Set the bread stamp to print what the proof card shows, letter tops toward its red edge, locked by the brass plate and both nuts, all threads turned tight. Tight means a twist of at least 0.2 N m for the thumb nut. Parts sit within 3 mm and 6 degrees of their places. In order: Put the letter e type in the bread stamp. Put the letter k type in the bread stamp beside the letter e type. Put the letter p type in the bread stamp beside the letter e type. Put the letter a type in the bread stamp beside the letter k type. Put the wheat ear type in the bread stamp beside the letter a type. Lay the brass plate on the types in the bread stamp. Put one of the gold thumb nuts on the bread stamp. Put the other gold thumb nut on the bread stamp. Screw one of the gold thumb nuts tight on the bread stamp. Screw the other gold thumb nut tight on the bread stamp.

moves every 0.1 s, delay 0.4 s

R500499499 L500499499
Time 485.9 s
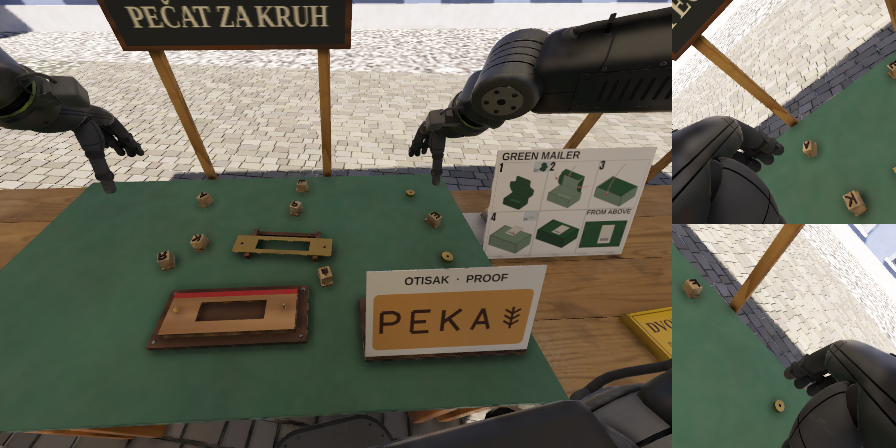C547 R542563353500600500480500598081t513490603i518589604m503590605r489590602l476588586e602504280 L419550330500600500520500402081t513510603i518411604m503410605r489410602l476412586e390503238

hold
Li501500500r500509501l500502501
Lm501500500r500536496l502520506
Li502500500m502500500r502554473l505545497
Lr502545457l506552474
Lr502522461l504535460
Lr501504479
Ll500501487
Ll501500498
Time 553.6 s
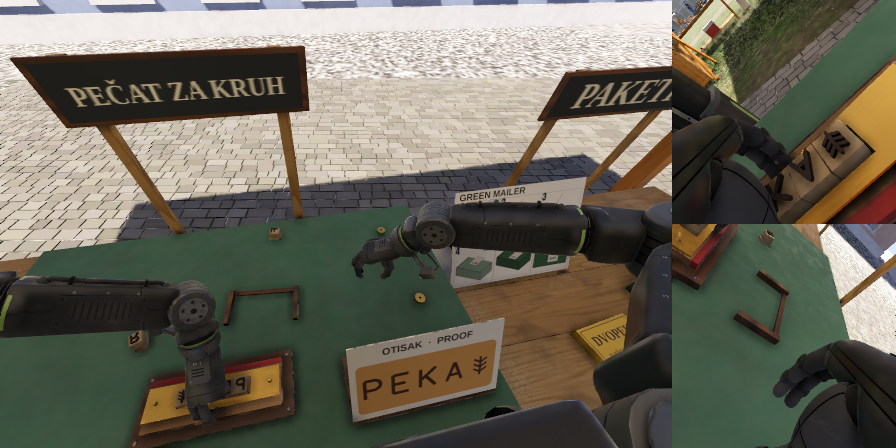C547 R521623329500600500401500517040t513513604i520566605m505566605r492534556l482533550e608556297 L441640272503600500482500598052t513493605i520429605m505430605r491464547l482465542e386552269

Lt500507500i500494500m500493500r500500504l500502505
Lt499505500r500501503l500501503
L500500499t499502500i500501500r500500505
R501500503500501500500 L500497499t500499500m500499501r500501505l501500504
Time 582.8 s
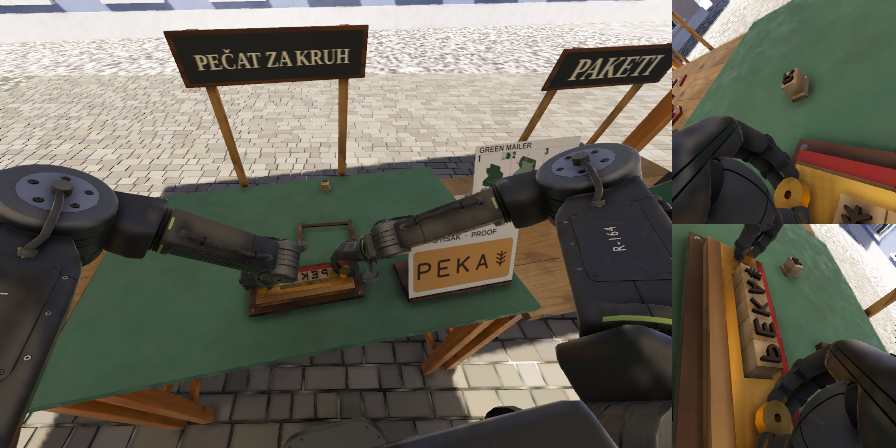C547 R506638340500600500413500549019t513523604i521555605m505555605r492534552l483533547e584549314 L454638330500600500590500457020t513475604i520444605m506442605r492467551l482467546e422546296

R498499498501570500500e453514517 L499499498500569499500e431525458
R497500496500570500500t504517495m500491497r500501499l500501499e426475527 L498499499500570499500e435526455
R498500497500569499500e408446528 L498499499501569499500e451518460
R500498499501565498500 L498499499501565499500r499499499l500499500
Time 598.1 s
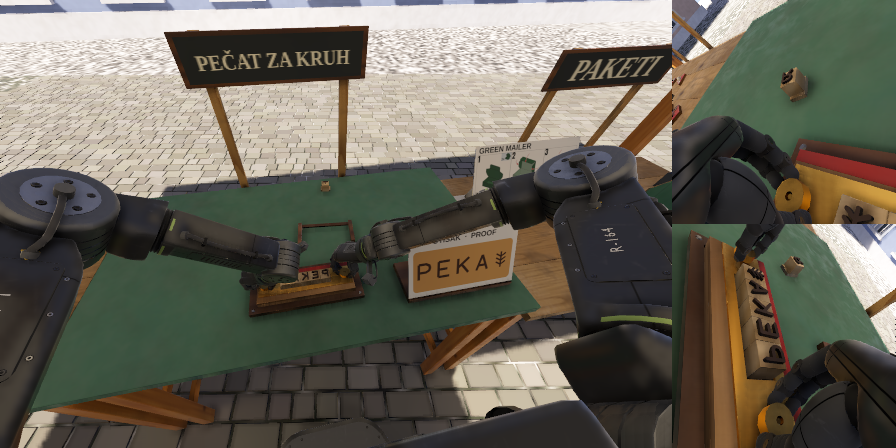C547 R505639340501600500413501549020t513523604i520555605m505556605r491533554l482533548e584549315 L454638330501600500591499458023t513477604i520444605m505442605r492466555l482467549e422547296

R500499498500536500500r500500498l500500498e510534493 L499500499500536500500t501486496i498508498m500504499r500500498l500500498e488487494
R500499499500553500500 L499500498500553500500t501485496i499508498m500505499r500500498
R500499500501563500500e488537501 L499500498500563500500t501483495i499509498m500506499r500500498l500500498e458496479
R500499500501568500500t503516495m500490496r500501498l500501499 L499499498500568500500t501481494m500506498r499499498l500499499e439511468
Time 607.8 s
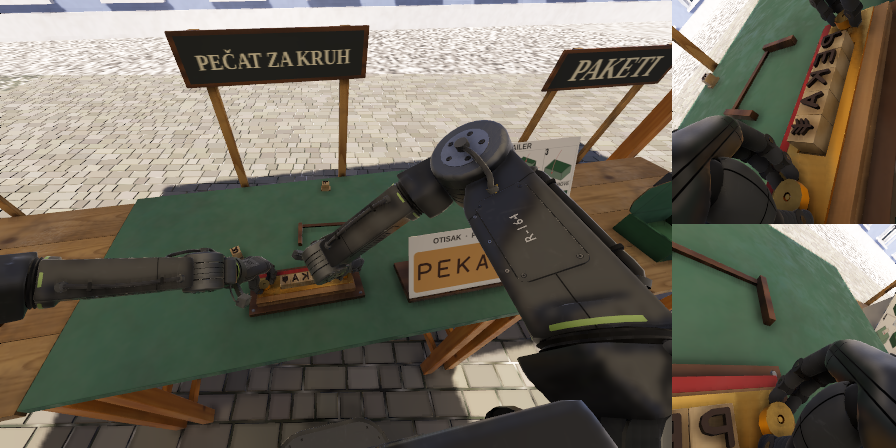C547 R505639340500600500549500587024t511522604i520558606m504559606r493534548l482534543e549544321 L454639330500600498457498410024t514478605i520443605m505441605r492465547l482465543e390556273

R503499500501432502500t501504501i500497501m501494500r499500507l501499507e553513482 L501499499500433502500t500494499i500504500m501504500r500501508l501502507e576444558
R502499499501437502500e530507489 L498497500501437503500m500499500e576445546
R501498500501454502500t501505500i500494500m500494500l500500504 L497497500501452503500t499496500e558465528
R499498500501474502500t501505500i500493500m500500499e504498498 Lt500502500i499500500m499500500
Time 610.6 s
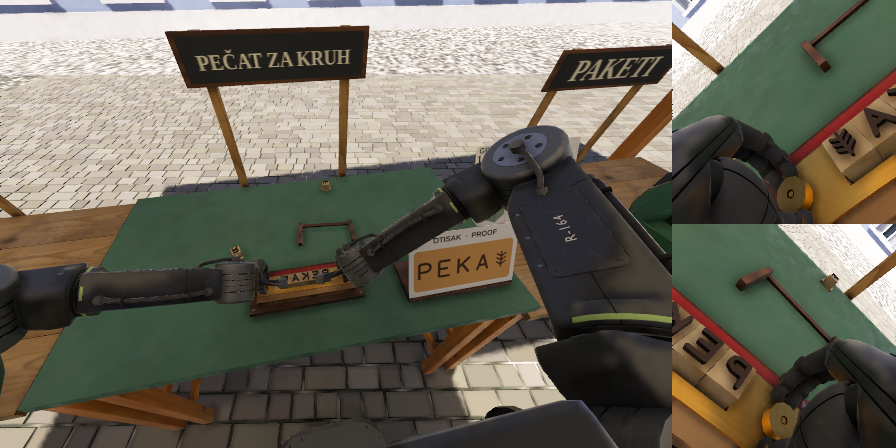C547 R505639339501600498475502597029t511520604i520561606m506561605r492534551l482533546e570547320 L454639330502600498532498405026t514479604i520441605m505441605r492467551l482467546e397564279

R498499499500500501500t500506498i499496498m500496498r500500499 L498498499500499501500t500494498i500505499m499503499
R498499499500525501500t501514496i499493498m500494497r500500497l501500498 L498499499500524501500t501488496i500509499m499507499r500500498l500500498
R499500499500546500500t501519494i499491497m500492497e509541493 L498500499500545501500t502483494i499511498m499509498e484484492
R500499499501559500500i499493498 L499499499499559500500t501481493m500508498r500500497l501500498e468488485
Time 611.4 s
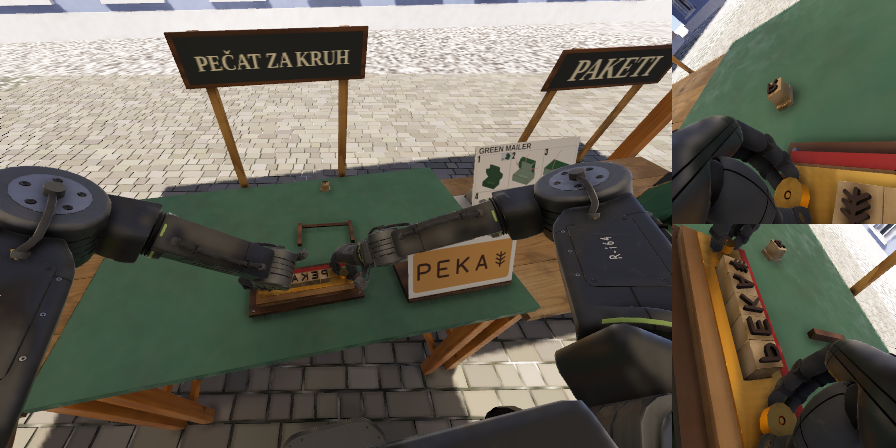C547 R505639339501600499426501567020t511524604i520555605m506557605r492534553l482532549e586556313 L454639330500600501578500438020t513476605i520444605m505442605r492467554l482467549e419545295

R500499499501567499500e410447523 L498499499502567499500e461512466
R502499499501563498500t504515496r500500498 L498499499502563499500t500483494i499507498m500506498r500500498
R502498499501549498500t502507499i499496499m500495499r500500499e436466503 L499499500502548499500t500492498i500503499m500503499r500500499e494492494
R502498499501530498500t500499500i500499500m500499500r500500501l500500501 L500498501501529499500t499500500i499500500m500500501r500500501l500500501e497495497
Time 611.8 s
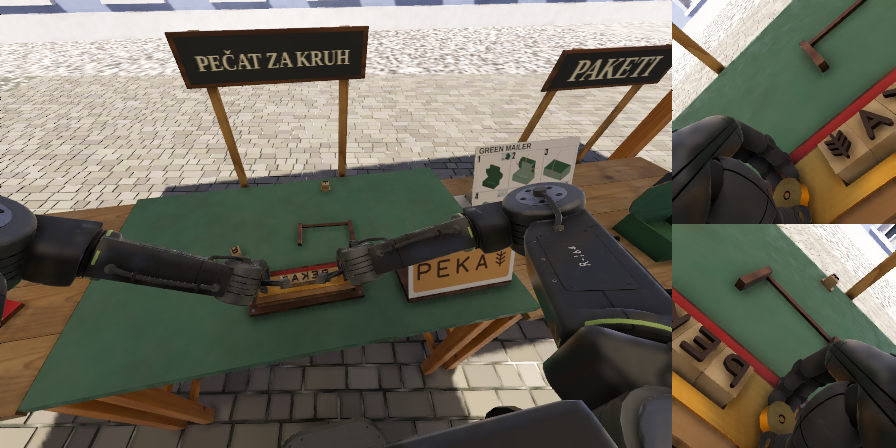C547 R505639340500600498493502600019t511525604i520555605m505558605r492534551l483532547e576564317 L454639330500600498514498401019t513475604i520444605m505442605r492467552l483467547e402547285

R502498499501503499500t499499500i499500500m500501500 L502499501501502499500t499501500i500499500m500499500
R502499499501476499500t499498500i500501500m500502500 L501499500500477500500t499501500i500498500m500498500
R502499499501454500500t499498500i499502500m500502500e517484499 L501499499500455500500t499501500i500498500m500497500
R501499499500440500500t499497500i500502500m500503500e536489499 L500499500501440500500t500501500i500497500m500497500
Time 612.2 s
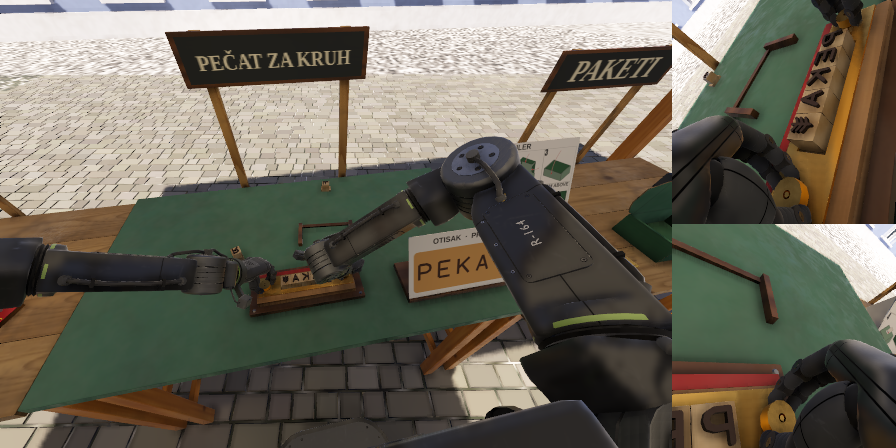C547 R506639340499600499560501580020t512525604i520556606m505558605r492534550l483532545e552549322 L454639329499600499445499416020t514475604i520443605m505442605r492467550l482467545e394548277

R501499498499434500500m500501500e558503496 L500498500502433500500t500502500i500499500e516534511
R501499498499431500500i500502500m500499500e575518491 L501498500502430500500m500501500e530521526
R502500499500430501500t501498500r500500502l500500501e580525485 L503500499501430501500t500503500m500501500r500500501l500500501e545497543
R503499500501429501500t502500500i500499500r500500504l500500504e572523480 L504500499500430501500t499500499i500499500m501500500r499500503l500500503e564462557
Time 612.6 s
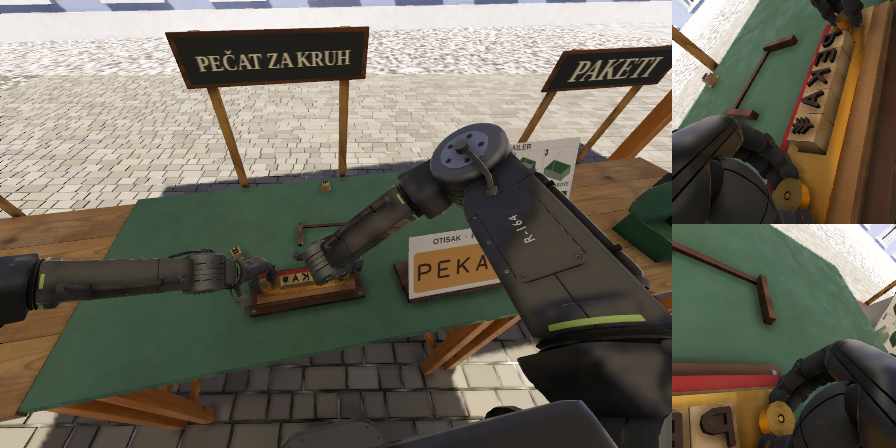C547 R505639340500600500549500587024t511522604i520558606m505560606r492534551l482532546e549545322 L454639330500600498457498410025t513478605i520442605m505440605r492467551l482467546e390557273

R503499500501432502500t502505500i500493499m500494499e553513482 L502499500500433502500t499494499i500504500m501504500r499499504l500500504e576444558
R502500499501437502500t501505500m500494500e530506489 L498497500500437503500t499495500m500499501l500500503e576446546
R501499500501454502500i500494500e513495495 L497497500501452503500e556464527
R499498500501474502500t500503499i500499500m500498499e504498498 Lt500502500i499500500m499500500
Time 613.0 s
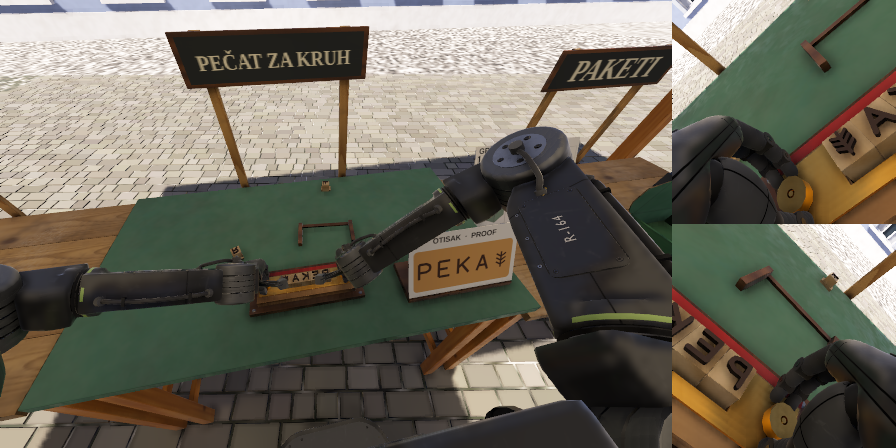C547 R505639339501600498475502597028t511520604i520560606m505561606r492534551l482532546e569547320 L454639330502600499532498405027t513480605i520440605m505440605r492467552l482467546e397564279

Rt500510497i499496499m500496498r500500499l500501499 Lt501494498i499503499m500504499r500500499l500500499
Rt501517495i499493498m500494497r500500497l501500498 Lt502487496i499506499m500507498r500500497l500500498
R499499499t501518494i499492497m500493497 Lt502482494i499508498m500509497l501500498
Rt501518494i499491497m500492497l501500498 L499499499m500507498l501500498
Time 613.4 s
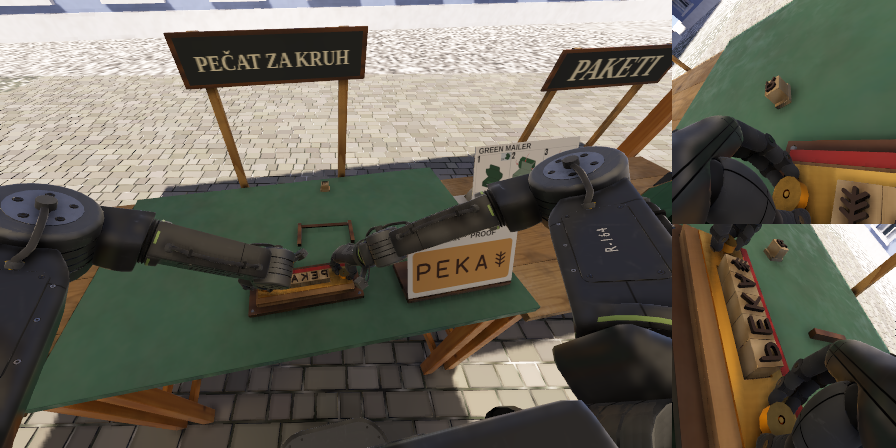C547 R505640339501600500417501556022t513522605i520556605m505557606r492534555l482532550e582550315 L453639330501600500586499449024t512477605i521442605m505439605r491466555l482467550e418549295

Rr500500498l500500498 Lt501489497i499506499m500505499r500500498l501499498
Rr500500498l500500498 Lr500500498
R499499499500504500500t500517495r500500498l500500498 L499499499500504500500r500500498l500500498
R499499498500518500500 L499499499500519500500r500500498l500500498e496490498
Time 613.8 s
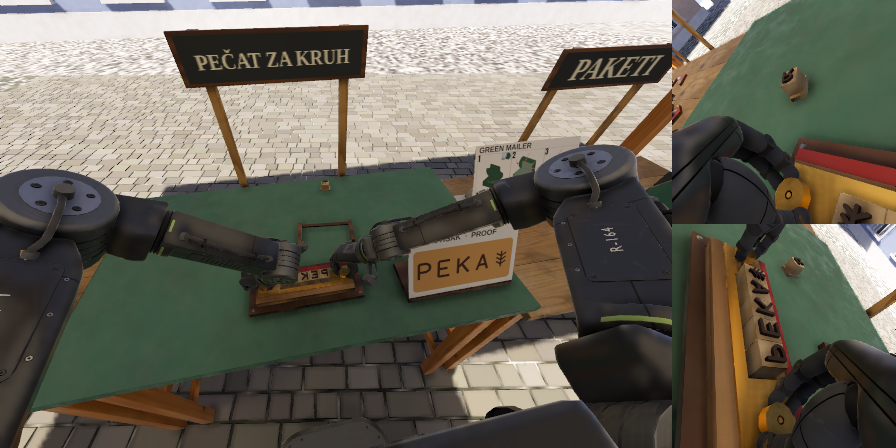C547 R505639339500600500413500549020t513524604i520555605m505556605r492534553l483533548e583549315 L454638330500600500591500458021t513476604i520443605m505442605r491466553l482467549e422547296

R499499498500536500500r499500498l500500498 L498500499500536500500
R499499499500553500500e502539496 L498499498500553500500r500499498l500500498
R500499500500563500500 L499500498499563499500t500487496r500499498l500499498e456498479
R499499500501568500500 L499500498499568499500t500485496i500506498m500505498e438514467
R499499499501570500500t503517495m500491497r500501499l500501499e455517515 L499500499500569499500t500483495i499507498m500506498r500499498e430525458
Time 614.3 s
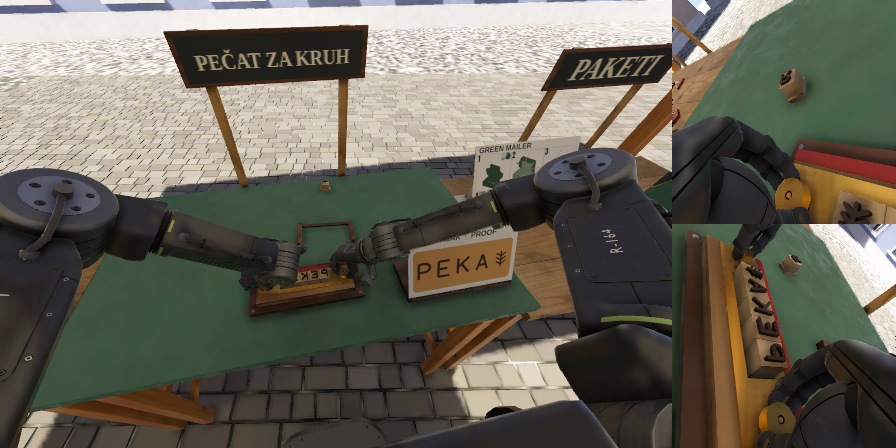C547 R505639339500600500415500553019t512524604i520555605m505556605r492533550l482533546e584551314 L454638330500600500588500453021t513476604i520444605m505442605r492466551l482466546e421546296

R497500498500570499500e429478526 L498500499501570499500i499508498l500499499e436526455
R499499498501569499500e410449527 L498499499501569500500e450519458
R501498500501565498500e408441519 L498499499501565499500r500499499e469507473
R502498500502557498500t504511497i499494499m500492498r500501500l500501500 L498499500501556499500t499488496i500505498m500504498
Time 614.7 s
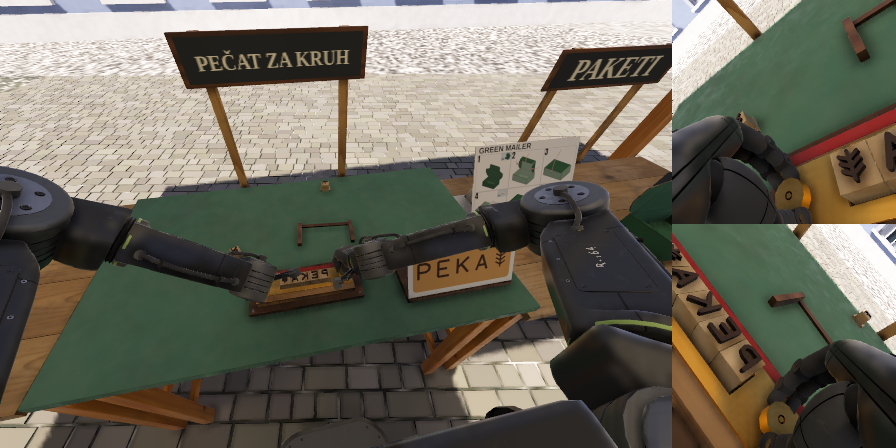C547 R505639340500600499474501596019t511524604i520555605m505557605r491533549l482533544e579565315 L454639330500600499532499405020t513476604i520444605m505443605r492465548l482465543e404546287

R502498500501539498500t501503500i499498500m500497500r500501500l500501500e452477501 L499499501502538498500t498497499i500502499m500501499r500500501e497490497
R502498499501517499500t499499500i499500500m500501500r500499500l500499500 L501499501502516499500t498502500i499500500m500499500r500501500e497503497
R502499499500488499500t499498500i500501500m500501500r500499500l500499500e494485499 L501499500501488499500t498502500i499499500
R501499499500465499500t499499499i500502499m500502499 L501499499500464500500t498502500i499498500m500498500
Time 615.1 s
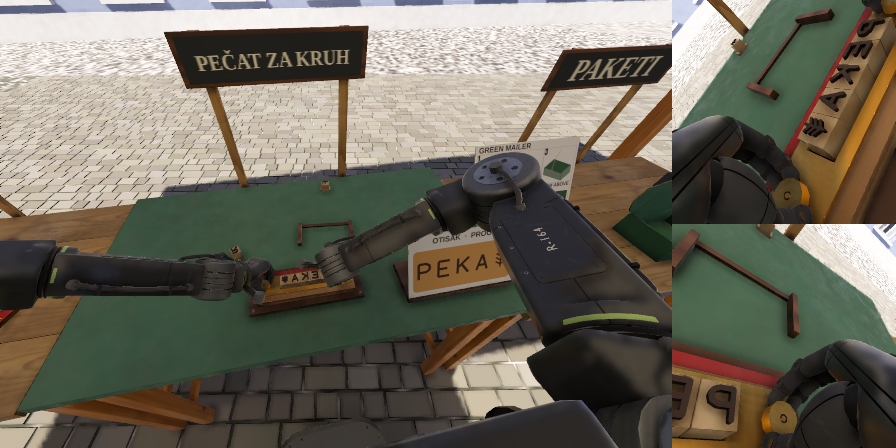C547 R505639340499600499540502592019t510525604i521555605m505558605r492534548l482534544e559553321 L454639330499600498465498406019t515475604i520444605m505443605r492464547l481465543e393550278

R501499499500446499500t499498499i500502499m500503499 L499499499500446500500t498502500i500497500m500497500
R501499498499436500500t499497500i500503500m500503500e548497498 L499499500501436500500t499502500m500497500e508542502
R502500497499432500500i500502500m500501500e569512494 L500498500501431500500e522530517
R503500498500430501500t500497500m500499500r500500501l501500501e581524488 L502499500501429500500m500501500e536512533
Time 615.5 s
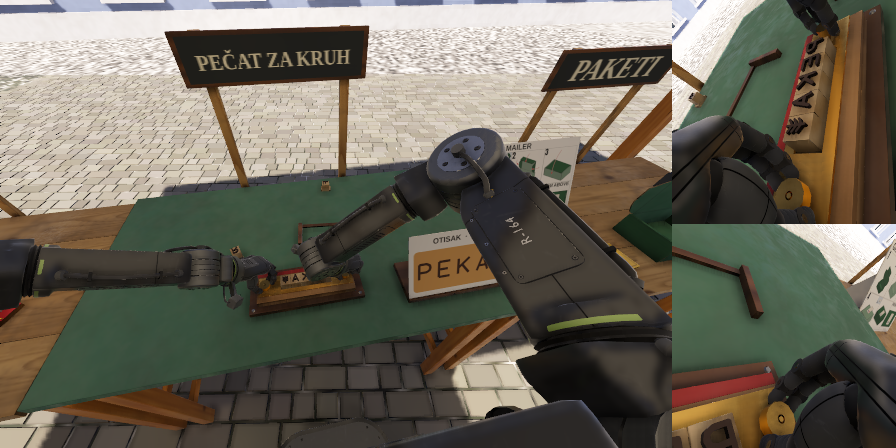C547 R505639340500600500565500576023t510523604i520557606m505559605r492534548l481534544e548547321 L454639330500600500441500420023t515478604i520443605m505442605r492465547l481465543e391550275

R503500499500430501500t502498500m500498500r500500503e577525482 L505500499500429500500t500502500m500501500r500501503l501502502e555480551
R503499500501431501500t504504500i499498500m500498500r500500508l501499506e564519480 L503500498500431501500t499497500i500503500m501502500r500501509l501503508e571450559
R503499500501435501500i499496500m500496500e539511486 L500498499501435503500t499496500i500505500m501504500r500501508e578442553
R502499500501444502500m500496500e521497492 L497498499501443504500m500499500e569454537
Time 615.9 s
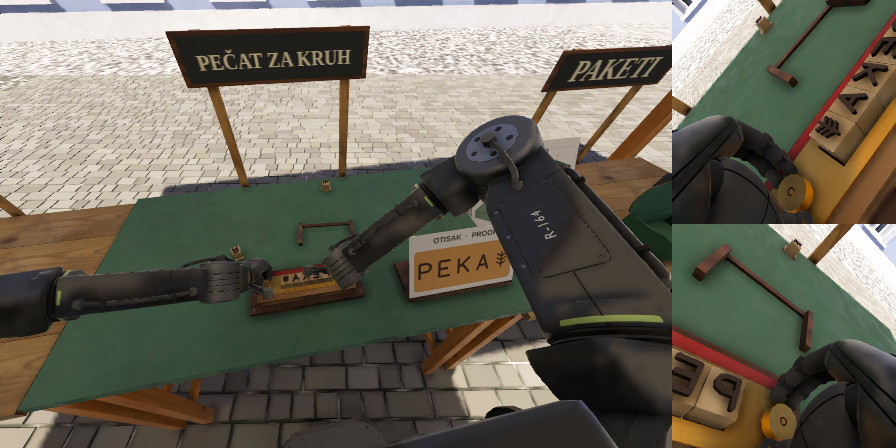C547 R505639340501600499504501600028t509520604i521559605m505562605r492534548l481533544e560544321 L454639330501600499502499400028t513480604i520440605m505439605r492465547l481465543e393564275

R500498500501463502500t500504500i500496500m500496500e509496496 L497498499501462503500t500496500i500499500
R499498500500486502500t499500500i500501500m501500500 L497498499500485502500t500501500i499500500m499500500e521486508
R498499498500514501500t500507498i500498499m500498499r500500499 L498498499500513501500t501494499i499505499m500504500l500499499
R498499498500536500500t501514496i499495499m500495498r500500497l500500498 L498498499500535500500t501488497i499508499m500507499r500500497l500500498e490484495
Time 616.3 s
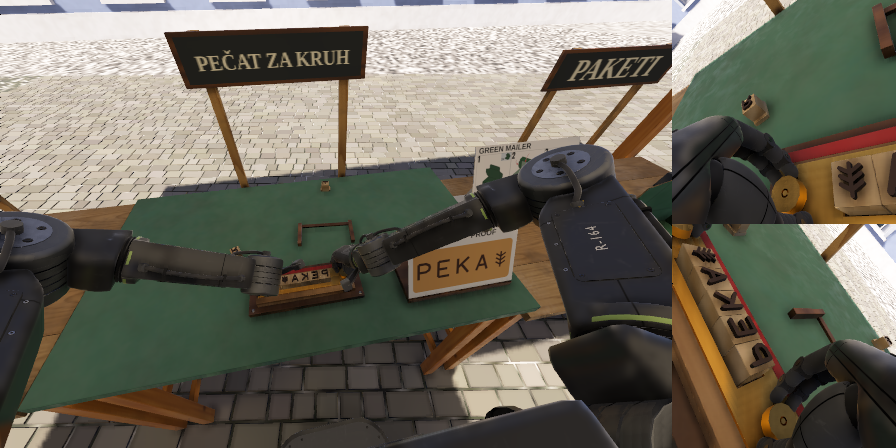C547 R505639339502600499432502573025t512521604i520558605m505560605r492533554l482532548e580550316 L454639330503600499572498431026t513478604i520442605m506439605r492466554l482468549e410554291

R499499499500553500500t502518494i499493498m500493497l501500498 L499499499500553500500t501492498i500505499m500504499l501500498
R500499501501563500500t503516495m500492497e486536502 L499499498499563500500t500491498i500505499m500503499l501500498e457496479
R499499500501569501500t503516495i499492498m500491497r500500498l501500498e470527509 L499500498499568500500t499489497r500500498l501500498e440512467
R499499500501571500500r500500498e452509518 L498499498500569499500t499488496i499506498m500504498r500500498l500500498e430524459
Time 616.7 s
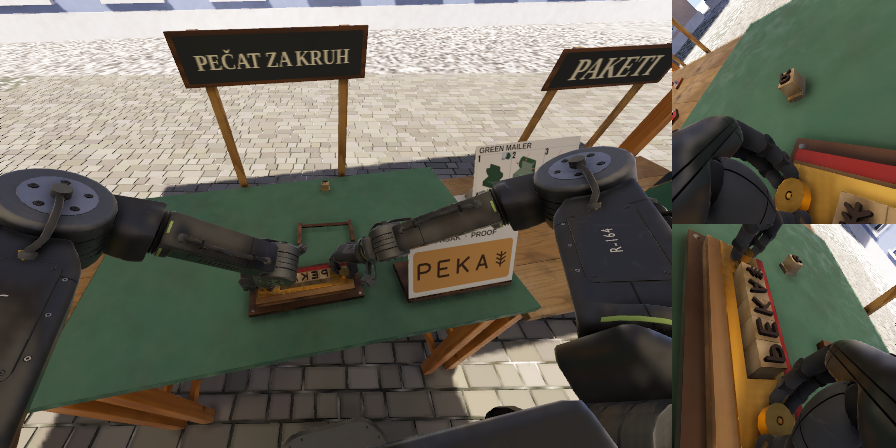C547 R505639339501600500415501553023t512522604i520557605m505558605r492534556l482532550e584551314 L453639330500600500588500453024t512478605i520443605m505440605r492466555l482468550e421546296

R497499498501570500500r500500498l500500498e428477526 L498499499501570499500t498487496i499507498m500505498r500500498l500500498e436525455
R499499499501569499500r500500498l500500498e412451526 L498499499501569499500t498485495i499509497m500506498r500500498l500500498e450519458
R501498500502565498500 L498499499501565499500r500500498e469507472
R502498500501557498500t504510497i499495499m500493498 L497499500501557499500t496490497i499505499m501504499
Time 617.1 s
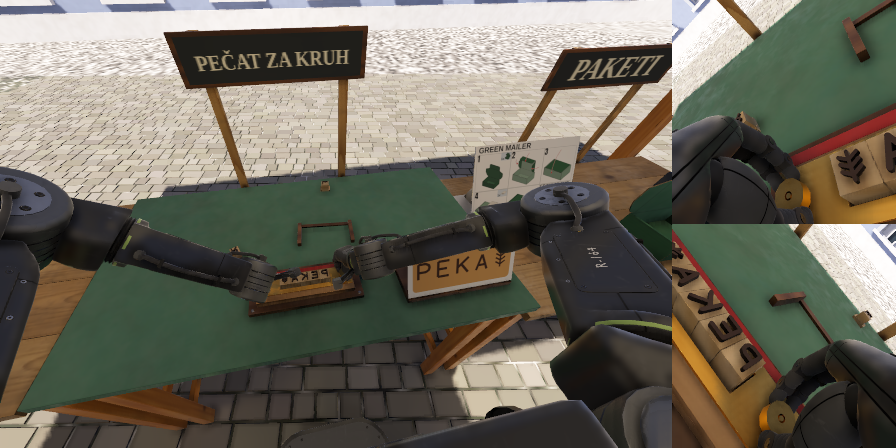C547 R505639339501600499464502593020t513524604i520556605m505558605r492534553l483532547e582563314 L453639330500600499542499409021t514476604i520444605m505443605r492466552l483467548e410544291

R502498500501539498500t502503500i499499500m500498500r500500501l500500501e451477501 L498498501502539498500t496498500i499501500m500501500r500500501e497489497
R502498499501517499500t501499500i499501500m500501500 L500498501502517499500t496503501i500499500m500499500l500500501
R502498499501489499500t500499500i499501500 L500499501501488500500t495505501i500498500
R501499499500465499500t500499500i500502500m500502500e509483499 L499499500500464500500t494505500i500497500m500498500
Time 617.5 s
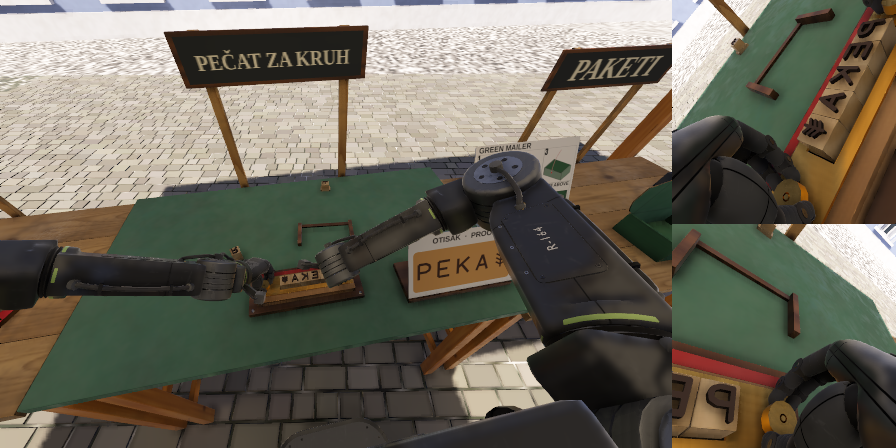C547 R505639339499600499540502592019t510525604i520556605m506559605r492533550l483533545e559553321 L454639329499600498466498406017t519474604i520445605m504443604r492466550l482467545e393550278

R501499499500446499500t500499500m500503500 L498499500500446500500t495504500i500497500m500497500
R500499498499436500500m500501500e546494498 L499498500501436500500m500498500
R501499498499432500500m500499500e569512494 L500498499502431500500e522530517
R502499498500430501500t500499500e581525488 L503499499502429501500m500501500e536513533
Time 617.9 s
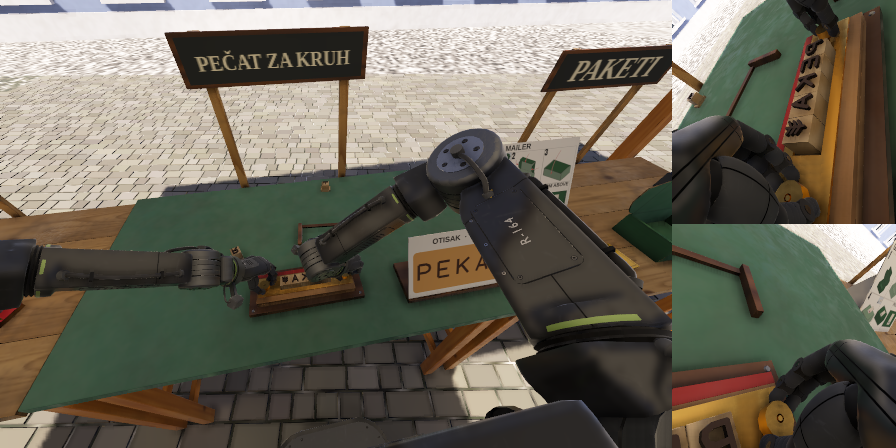C547 R505639340500600500564500577023t510523604i520558605m506559605r492533551l482533546e547547322 L454639330500600499441499420020t521475604i520444605m504442604r492466551l482467546e391550276

R504500499501430501500t501498500r500500501l500500501e578527482 L505501498501430501500m500502500e555481551
R503499500501431502500t502502500i500497500m500497500r500500504l500500504e564520480 L503499499500431501500t497498500i500503500m501502501r500500505l500500504e572451559
R503499500501435501500t502504500i500496500m500495500e540512486 L499498500500435502500t497496500i500504500m501503501e577442553
R501499500500444502500i500496500m500501500e520497492 L497497500500443503500i500499500m501500500e568454536
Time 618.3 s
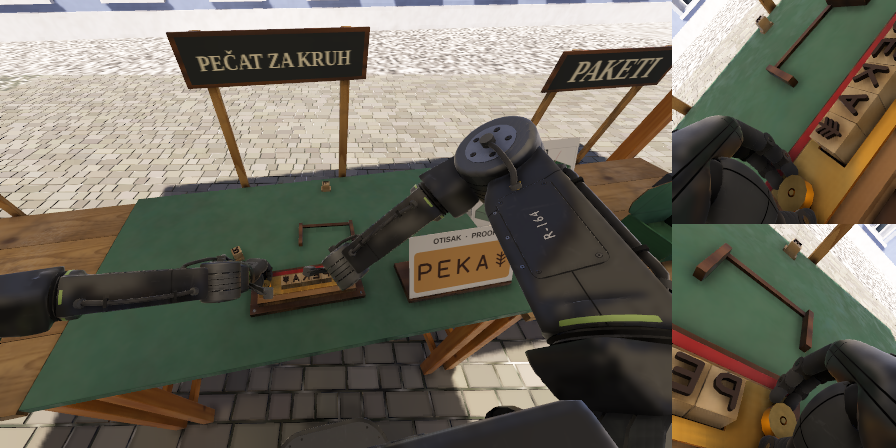C547 R505639340501600499504501600026t511522604i520559605m506561605r492533551l482533546e560544321 L454639330501600498502498400027t516479604i520441605m504440605r492466551l482467546e393564275

R500499500501463502500t500499500i500495500 L497498499500462503500t499497500
R499499500501486502500t499504499i499498499m500497499 L498498498500485502500i499502500m500502500e521486508
R498499499500513501500t500511497i499496498m499493498r500501498l500501498 L498498499500513501500t501491498i499507499m500506499r500500498l500500499
R498499499500536500500t501516496i499494498m499491498r500500497l501500498 L498499499500535500500t501485495i499510498m499509497l501500498
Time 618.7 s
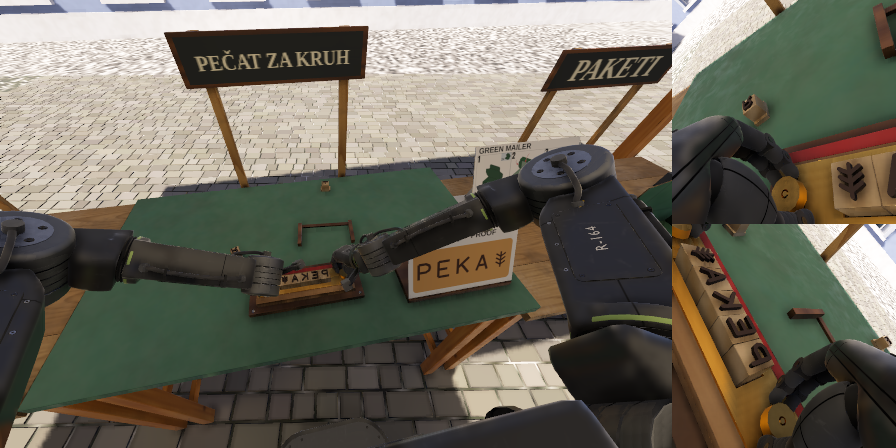C547 R505639339502600499426502567022t513523604i520557605m506558605r492533555l482532550e582550315 L454639330502600499578498437023t513477604i520443605m505441605r492466555l482467549e416550294

R499499499500553500500t501513497i499496499m500495499 L499499499500553500500t501483494i499509498r500500497
R500499500501564500500t503514496i499496499m500494498r500500498l501500498e488540501 L499500499500563500500t500482494i499510498m500507498l501500498e457496480
R500499501501569500500t504515496i499495499m500492498r500500498l500500498e471529509 L499499499500568500500t498483494r500500498l500500498e441510470
R500499501501571500500t505515495i499494498m499490496r500500498e453511517 L499499499500570499500r500500498l500500498e433522459
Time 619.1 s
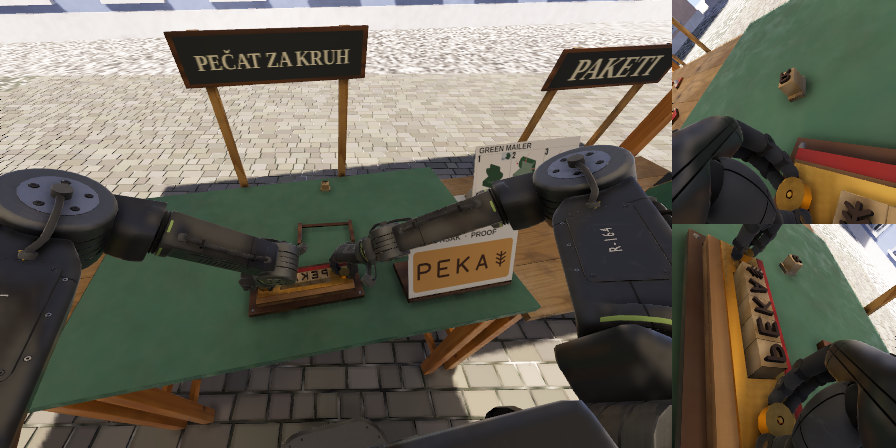C547 R505639339501600500415500553022t512522604i520555605m505557605r492534555l482533550e584550314 L454639330500600500588500453023t513477605i520443605m505442605r492466555l482467550e421546296

R498500499501570500500r500500498l500500498e431480525 L499499499500570499500t494484495i499510497r500500498l500500498e437524456
R499500499501569499500t509515495r500500498e412452526 L498500499501569499500e452519459
R502499500501565498500m499489497r500500498l500501498 L497499499501565499500t490486495m500508497r499500498l500500498
R505498500501557497500t504509497i499498499m499491498l500500499 L496499499502556499500t493492498i499505499m500506498r500500499
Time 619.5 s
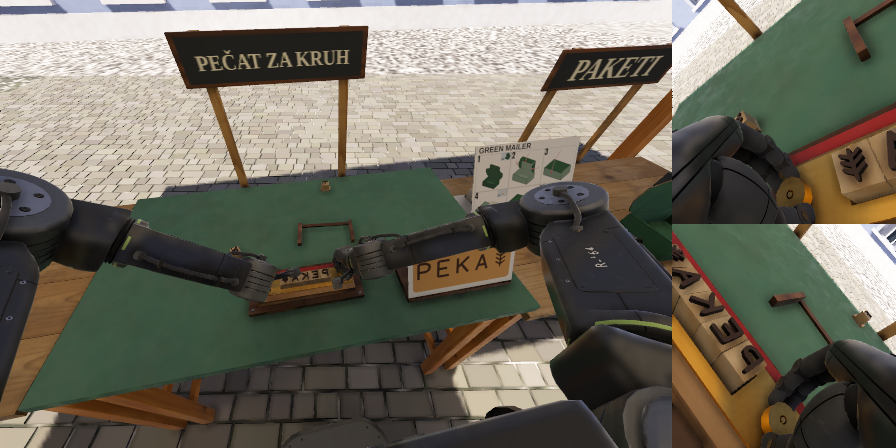C547 R505639340501600499464501593020t509525604i520555605m506559605r492534552l483533547e582563314 L453639330500600499542499409019t518475604i520443606m504445605r492466553l483467547e410545291

R506498499501539498500t497501500i500501500m499497500r500500501l500500501e452474501 L497498500502538499500t495500500i500501500m500501500l500500501e497492496
R505498498500517499500t494497501i500502501m500501500 L500498500501517499500t496503500i499500500m501499500r500500501l500500501e491509492
R504499497500488499500t495497500i500502500 L501499499500489499500t496503500i500500499m501498500r500500501
R502499497500465500500t496498500i500502500m500502500 L500499498500465500500t496503500i500499500m500497500
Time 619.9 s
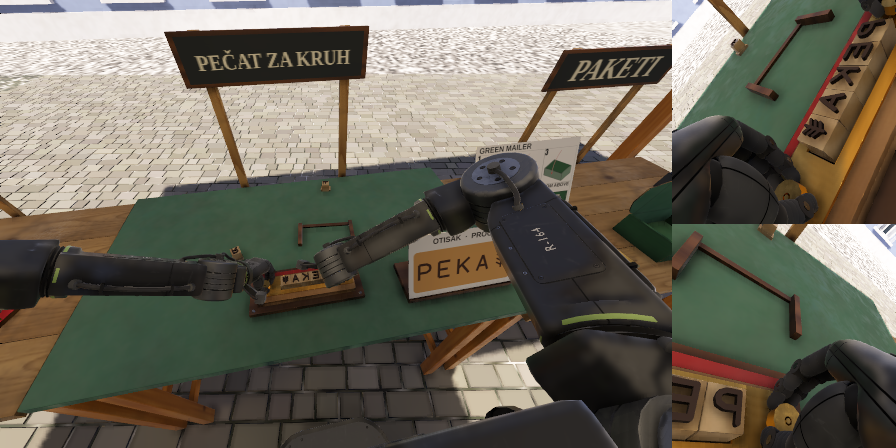C547 R504639339499600499540502592016t513528603i520552604m506560605r492533550l482533545e559553321 L455639329499600498466498406014t523471603i520446605m505444605r492467550l482467545e394550278

R501500498500446500500t497499499m500503499 L499499499500446500500t497502500i500498500m500497500e496546490
R501500498499436500500i500501500m500501500e548496498 L499499500501435500500t499503500i500497500m500497500
R501500498499431500500m500499500e568511494 L500499501501430500500m500498500e524528520
R501500497499429500500m500497500e581523488 L502499500501429500500m500499500e537512534
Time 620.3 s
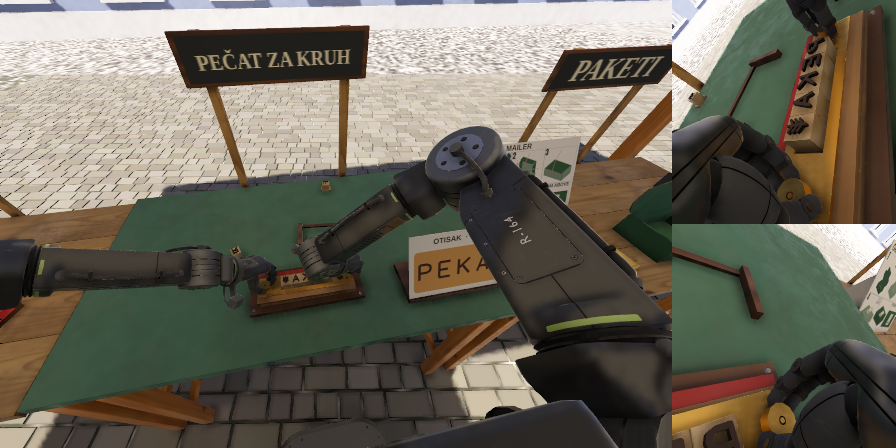C547 R505639340500600500565500576022t512523604i521555605m506560605r492533550l482533546e547546321 L454639330500600499440500420019t523475603i520443605m505443605r492467550l482467546e392551275

R502500498500428501500m500498500e579526482 L504500499500429501500t499501501i500499500m500501500e555478552
R503499499500429501500t503501501i499499501m500498500r499500505l500500504e565520480 L503499499500431502500t492503501i500503500m500503500r500500505l500500504e571450559
R503499499500434502500t503498501i499498501m500496501e544508485 L500498499501435503500i500505500m500505500e577443554
R501498500501443502500i499497501e523503491 L497498500501443503500m500500501l500500504e569455537
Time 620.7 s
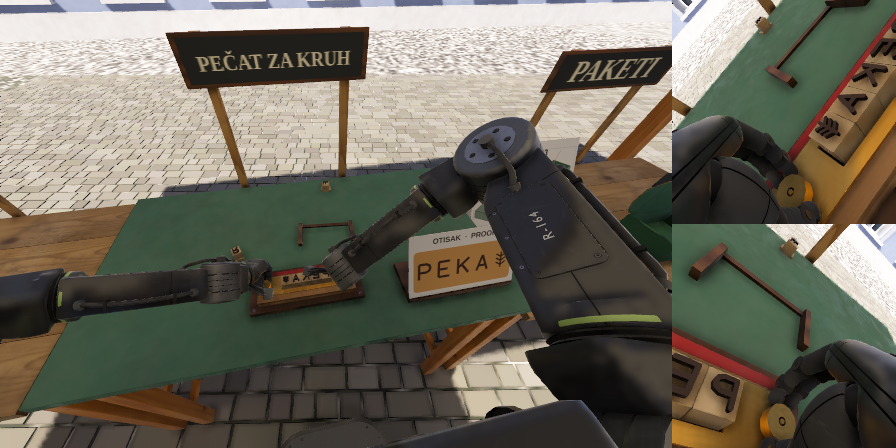C547 R505639340501600499505500600025t509522603i521557604m506562605r492533551l482533546e560544321 L454639330501600499502499400026t520477603i520440605m505439605r492467551l482467546e392564275

R499499500501462503500i499501500m500498500 L497498499501462502500t498498500i499500500m500501500
R498499499t501507499i499497499m500498499r500501500 Lt500492499i499502499m500502499r500499499l500500499
Rt502514497i499495498m500496498r500500498l500500498 L498498498t501485496i499505498m500505497r500500497l501500498
Rt502519495i499492498m499493497l501500498 Lt501482495i499508498m500508497
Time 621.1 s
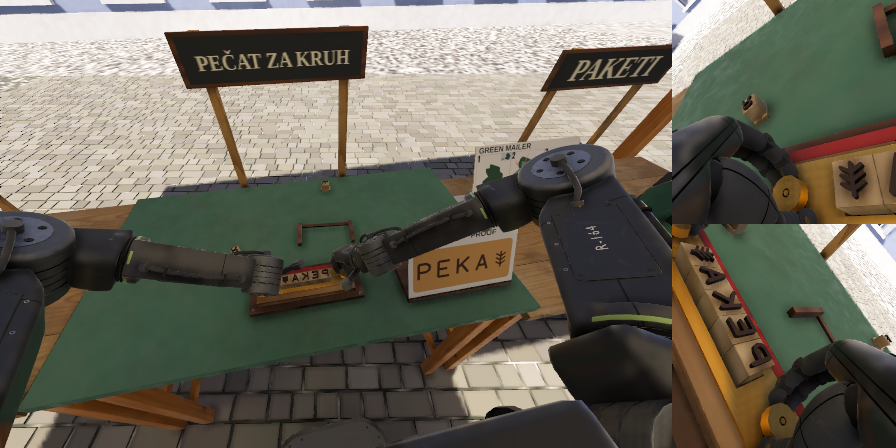C547 R505639339502600499433503574024t511521604i520557605m506559605r492533554l482533549e580550316 L454639330502600499572498430027t515480604i520441605m505440605r492467554l482467549e411554291

Rr500500497 Lt501487496i500507498m500506498l501500498
Ri499491498m500492497l501500498 Lr500500498l500500498
Rr500500498 Lr500500498
Rr500500498l500500498 Lt500490497i499505499m500504499r500500498l500500498
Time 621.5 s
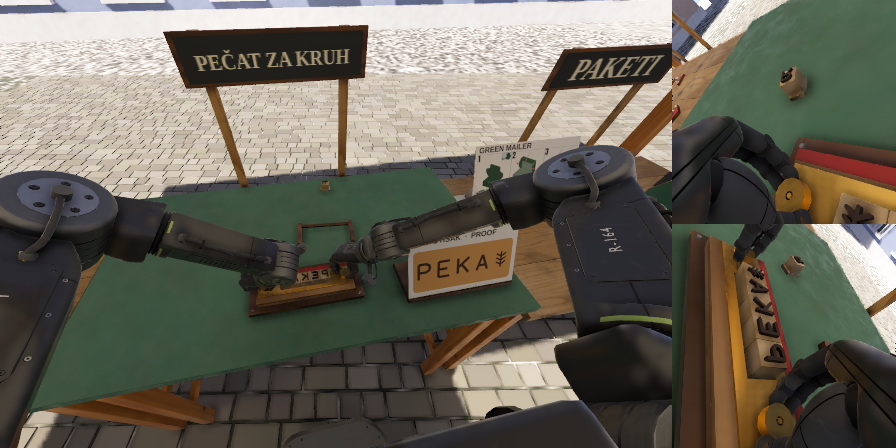C547 R505639339500600500413500548022t512522604i519556605m505557605r491534555l482533549e583549315 L454639329501600500591500458022t513477604i519443605m505442605r492466554l482467549e421547296

R499499498500510500500t502525490i498487495m500488495r500500498l500500498 L499498499500510500500t501484495i498508498m500507498r499500498e501494500
R499498498500525499500t503527489i498486495m499487495r500500498 L499498499500524500500t501482494i498509498r499500498l500499498
R499498498500539500500t503528488i498485495r500500498l500501498 L499498499500538500500t501481494m500508498r500500498
R499498499501546500500m499486494r500501498e500533497 L499498499500546500500i499510498r500499498l500499498
R499498499501549500500t507528489 L499498498500549500500t499480493i499511497m500508497e469496485
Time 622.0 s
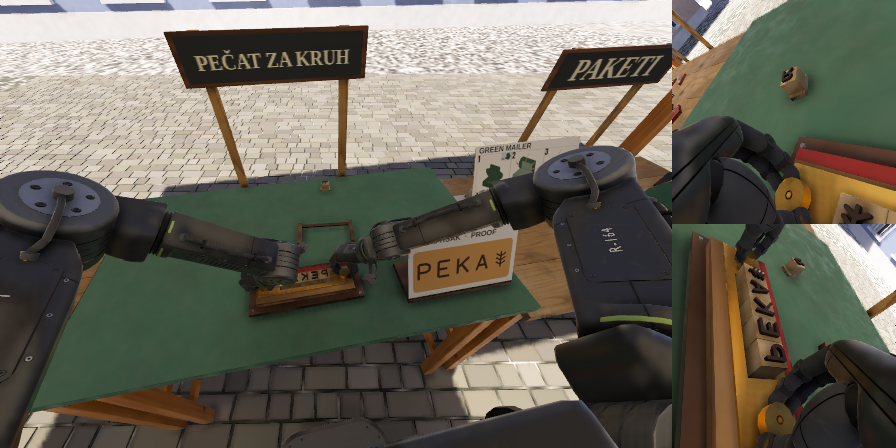C547 R505639339500600500412500548020t513523604i520555605m505556605r492533551l482533546e583549315 L453639330500600500591500458021t513476604i520444605m505443604r492467551l482467546e421547296

R499498500501549500500t509527489r500501499l500501499 L499498498500549500500t497477491i499513496m500509496l500499499e458505479
R500498500501539500500 L499499498500539500500t496475490i499515495m500510496r500499499e460512479
R500498499501524500500t512528489r500501499l500501499 L499498498501524500500t494474489
Lt492475489r500499499
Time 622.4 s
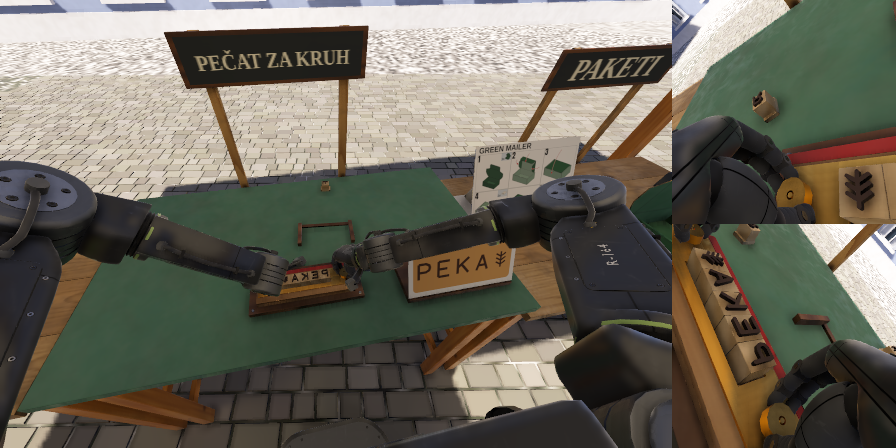C547 R505639339500600499439501580018t507525604i520553605m505557605r492534549l482534544e586559313 L453639330500600500566500425020t517476604i519444605m505445605r492466549l482466544e418544294

Rt515528488 Lt490475489r500499499
hold
Lt489475489
Rt511521493i498491497m500489496r500501499 Lt492482493i499511497m500507497
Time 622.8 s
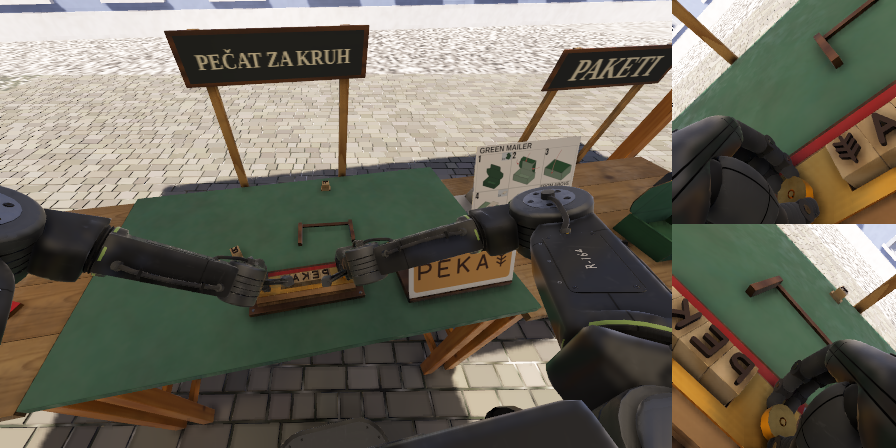C547 R505639339500600500476500597017t505525603i520552605m505557605r492535548l482535543e582564314 L454638329500600500531500405017t521474604i520444605m505445604r492465548l482465543e407545288

R501498499500502500500t503506499i499497499m500497499r500501500 L500499499500501500500t497495498i500503499m500502499
Rt500499500i500501500m500501500r500499500 L499499499500502500500t501500500i500499500m500499500e495506497
Rt500499500i500501500r500499500 L499499499500501500500t500501500i500498500m500498500e493508496
R500498499500497499500t501500500i499500500 L500499499500497499500i499500500m500499500e493511496
